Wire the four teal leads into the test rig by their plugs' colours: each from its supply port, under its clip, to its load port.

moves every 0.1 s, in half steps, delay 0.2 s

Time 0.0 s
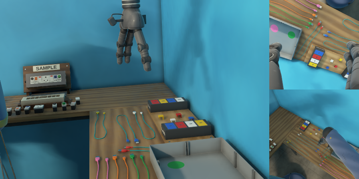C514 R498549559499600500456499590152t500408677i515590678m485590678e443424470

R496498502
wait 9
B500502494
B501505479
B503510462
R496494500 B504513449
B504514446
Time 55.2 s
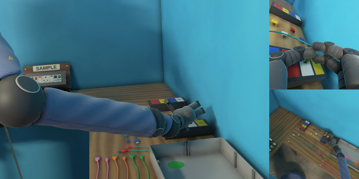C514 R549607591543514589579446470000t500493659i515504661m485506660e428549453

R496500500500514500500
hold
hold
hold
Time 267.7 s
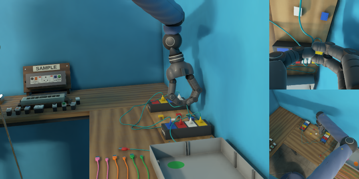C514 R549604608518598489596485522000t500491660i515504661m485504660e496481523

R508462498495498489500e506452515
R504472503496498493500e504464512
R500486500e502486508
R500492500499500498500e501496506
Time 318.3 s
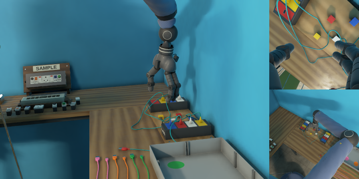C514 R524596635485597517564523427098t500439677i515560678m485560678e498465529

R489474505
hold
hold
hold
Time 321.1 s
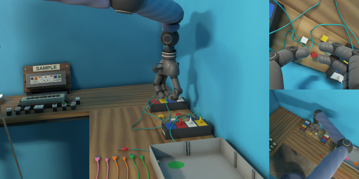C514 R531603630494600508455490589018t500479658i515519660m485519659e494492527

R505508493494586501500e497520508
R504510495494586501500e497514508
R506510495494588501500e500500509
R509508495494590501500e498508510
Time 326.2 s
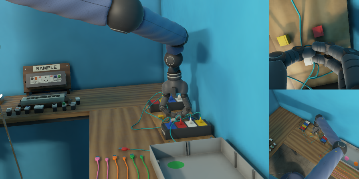C514 R540625631502600508598500480000t500491660i515504661m485506661e491506531

hold
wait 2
R496490500
R496482500
R495470503
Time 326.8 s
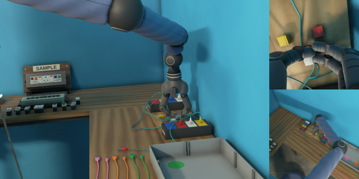C514 R540625631502600508598500480000t500491660i515504661m485506661e491505532

R496464502
R498472501
hold
hold
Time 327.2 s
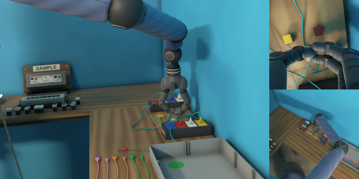C514 R539619631502600508598500480000t500491660i515504661m485506661e492503530

hold
hold
hold
R489496501497498499500
R480496501497496499500
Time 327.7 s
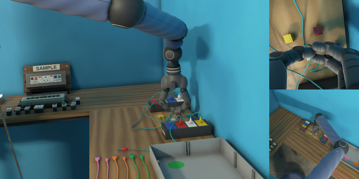C514 R539619631502600508598500480000t500491660i515504661m485506661e492502530

R469498500497494499500
R461498498496492500500
R455498500494488501500
R455500500494488501500e502496508
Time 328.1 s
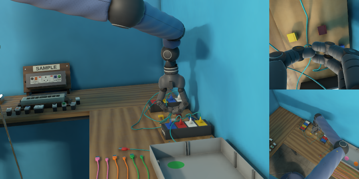C514 R536619631502600507599499483000t500491660i515504661m485506661e492502529

R458502501494488501500
R460504500494488501500
R462510499495490503500
R468516499495492503500
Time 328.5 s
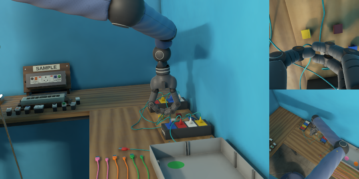C514 R527619630501600503600499491000t500491660i515504661m485506661e492502530

R481516498
R491512500
R497504499
hold
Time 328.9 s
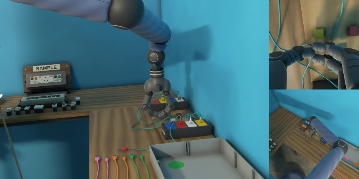C514 R521622630500600500600500497000t500491660i515504661m485506661e492503531

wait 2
Rt500503497i500498498m500498498
Rt500496498i500506499m500505499
Rt500488499i500514499m500513499
Rt500486501i500515499m500516500
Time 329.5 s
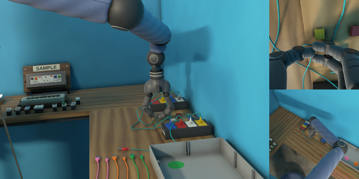C514 R521623630500600500600500497000t500491660i515504661m485506661e492504531

Rt500489500i500513500
Rt500495500
Rm500502500
hold
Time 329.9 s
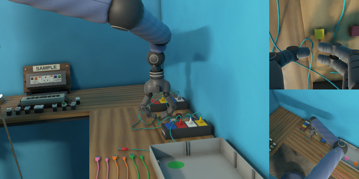C514 R521623630500600500600500497018t500478659i515518659m485520660e492504531

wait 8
R496494502
R496486502
R496474497
R496462493
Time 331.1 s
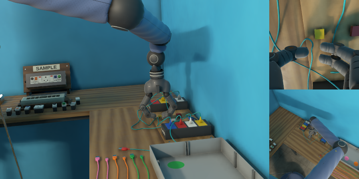C514 R521623630500600500600500497023t500477659i515522660m485522660e492504531

R496454484e509462482
R493450472e513442478
R493458474e510450475
R495478487
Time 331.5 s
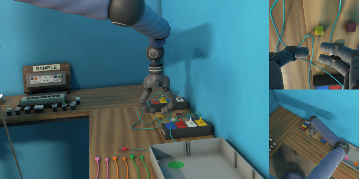C514 R520617628500600500600500497023t500477659i515522660m485522660e493499528

hold
hold
hold
R494516492499506489500t500502499
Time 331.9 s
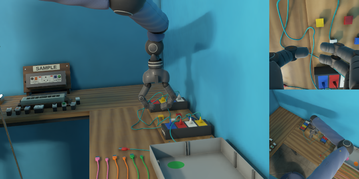C514 R520611624500600500600500497023t500477659i515522660m485522660e494493525

R492536484498512479500t500504498i500498499m500498499e487544480
R491548482497512477500t500502500i500499500m500499500e473590473
R494548485498510479500t500502500i500499500m500498500e461618473
R496546488499508485500t500502500i500499500m500499500e463600481
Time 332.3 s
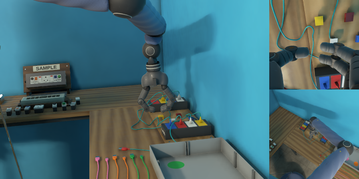C514 R519615623507600499599493493021t500478658i515522660m485521660e493496523

R497540495t500502499m500498499
R498524501t500502499i500498499
Rt500499500i500500501m500500501
Rt500501500i500499500m500499500
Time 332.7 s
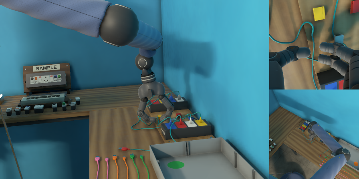C514 R519625620517599497598483487017t500481658i515520659m485520660e487514519

Rt500498501i500501501m500501501
Rt500501501i500499500m500499500
Rt500503501i500496500m500496500
Ri500495500m500495500
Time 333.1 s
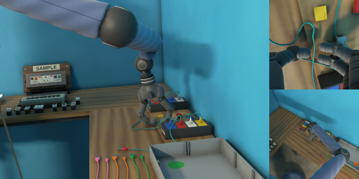C514 R519626620517598497598482487016t500481657i515520660m485519660e486515519

R496498502t500504500i500495500m500495500
Rt500503500i500495500m500495500
Rt500503500i500495500m500495500
Rt500503500i500495500m500495500
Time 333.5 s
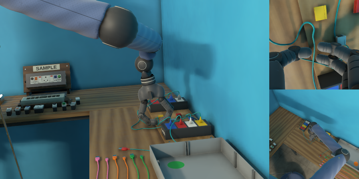C514 R519627620517598497598482487009t500484658i515516660m485515660e486515519

Rt500504500i500495500m500495500
Rt500504500i500495500m500495500
Rt500504500i500495500m500495500
Rt500505500i500495500m500495500
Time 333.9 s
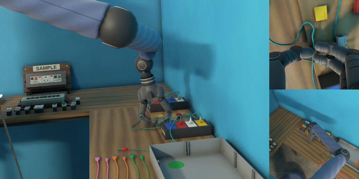C514 R519627620517598497598482487000t500487659i515510660m485509660e486515519

Ri500495500m500495500
Rt500502498i500498499m500498499
Rt500504497i500496498m500496498
Rt500505496i500496497m500496497
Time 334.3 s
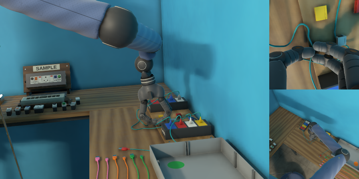C514 R519627620517598497598482487000t500490660i515507661m485506661e486515519

hold
Ri500496498
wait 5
R498490501
R498480501
R499464503e501496497
R499456503e495512496
